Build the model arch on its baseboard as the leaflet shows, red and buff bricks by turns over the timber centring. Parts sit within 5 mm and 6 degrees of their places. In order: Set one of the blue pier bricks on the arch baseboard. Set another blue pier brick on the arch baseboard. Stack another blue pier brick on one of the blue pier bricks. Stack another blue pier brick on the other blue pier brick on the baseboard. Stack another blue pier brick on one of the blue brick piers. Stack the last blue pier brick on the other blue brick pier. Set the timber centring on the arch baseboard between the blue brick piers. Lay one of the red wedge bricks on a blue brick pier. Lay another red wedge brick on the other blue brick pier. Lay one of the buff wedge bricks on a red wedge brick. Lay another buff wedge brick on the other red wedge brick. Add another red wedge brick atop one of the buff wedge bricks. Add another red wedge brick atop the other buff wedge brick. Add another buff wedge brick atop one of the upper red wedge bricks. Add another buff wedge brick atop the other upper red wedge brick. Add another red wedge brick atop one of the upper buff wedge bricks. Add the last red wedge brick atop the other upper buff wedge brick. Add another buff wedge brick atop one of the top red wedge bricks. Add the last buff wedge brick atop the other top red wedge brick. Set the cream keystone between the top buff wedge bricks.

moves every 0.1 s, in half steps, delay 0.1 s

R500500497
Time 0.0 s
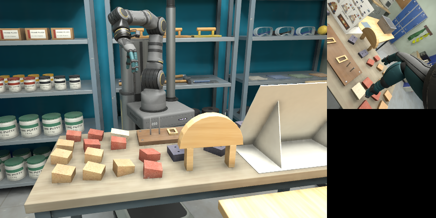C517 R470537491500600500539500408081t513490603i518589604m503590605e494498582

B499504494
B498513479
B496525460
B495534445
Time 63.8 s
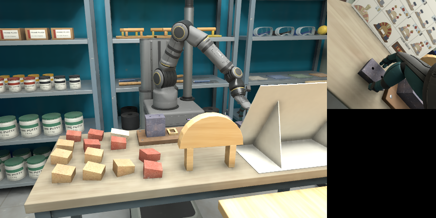C517 R591601508500600500523500403057t513504605i518573606m504573606e525504553

R500510500t500503500i500496500m500495500
Rt500503500i500496500m500494500
Rt500503500i500501500m500500499
Rt500503500
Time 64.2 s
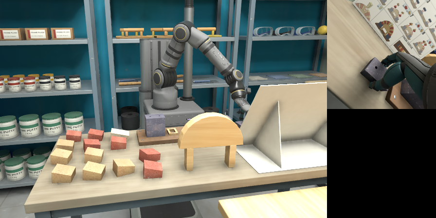C517 R591602508500600500523500403050t513507605i518569606m504569606e526505553

Rt500503500
Rt500503500
R499496499i500498500m500498500
R499486499t500513498i500491499m500495499
R499474499t501524496i499484498m500491499
R499452499t502526494i499483497m500490498
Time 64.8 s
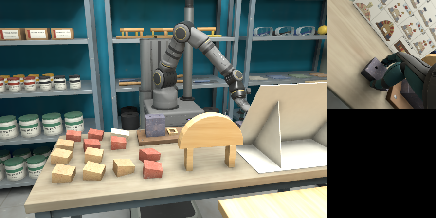C517 R591602508500600500523500403047t513510605i518569605m504570605e526505553

R499438499t502527494i499481497m500488498
R499432499t502527493
R499440499
R499458499t502528493
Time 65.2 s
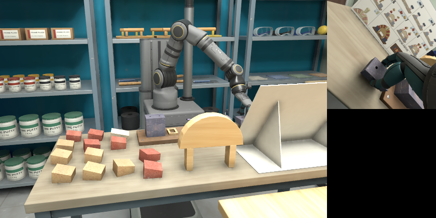C517 R591594508500600500523500403044t513511605i517568605m503568605e522502557

hold
hold
hold
hold
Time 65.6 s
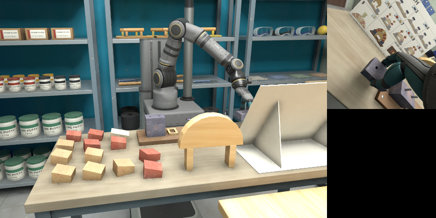C517 R591590508500600500523500403044t513511605i517568605m503568605e521501558

R490482496
R477464492
R453438480500502500500
R429420470500504500500
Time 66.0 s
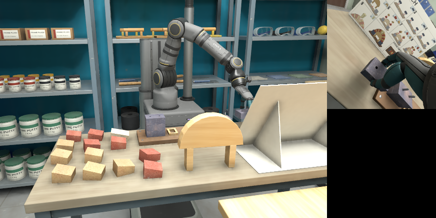C517 R589586507500600500523500403044t513511605i517568605m503568605e518500560

R404412461499506501500
R389416454499506501500
R379436450499508501500
R379460450
